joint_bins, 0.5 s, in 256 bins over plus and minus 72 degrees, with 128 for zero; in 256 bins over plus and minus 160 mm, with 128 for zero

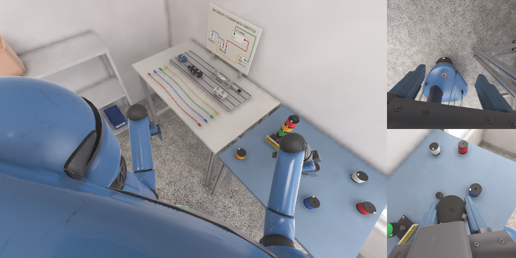R joints -14 11 106 -44 -104 65, 532 -258 216, 26 -63 -73, -92 -38 0, 49. L joints 38 -2 117 0 -113 -170, 342 422 132, 3 1 -100, 74 -67 1, 94. Torso joints 804. Base. Camera 91 35 866, 47 27 -84, 49 -87 0

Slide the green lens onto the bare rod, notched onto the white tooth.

127 129 101 128 136 157 105 128 128 128 128 128 128 255 128 128 128 128
